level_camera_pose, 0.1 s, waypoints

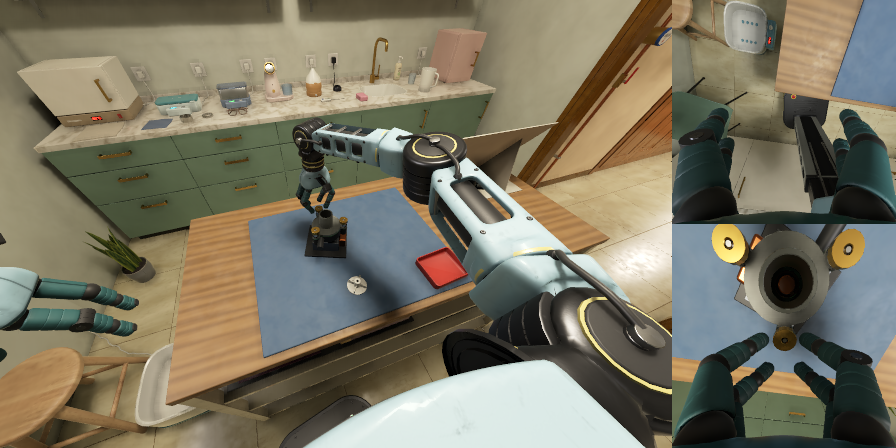R -61 468 529, 0 100 0, -87 0 -49, 31, tips 19 -23 131, 19 24 131, -19 19 130, -19 -19 130. L -329 290 81, 0 100 0, 88 0 47, 112, tips 19 66 131, 19 -66 131, -19 -66 131, -19 66 131. Base. Head -28 47. Camera 586, 0 73 69, 100 0 0
R485617382500600500413500451031t500500500i500500500m500500500r500500500 L418573270500600500588500547112t500500500i500500500m500500500r500500500 B500500500 E500500

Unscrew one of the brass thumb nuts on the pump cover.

R486617383500600500401500484030t500500499i500499500m500502500r500497500 E501500
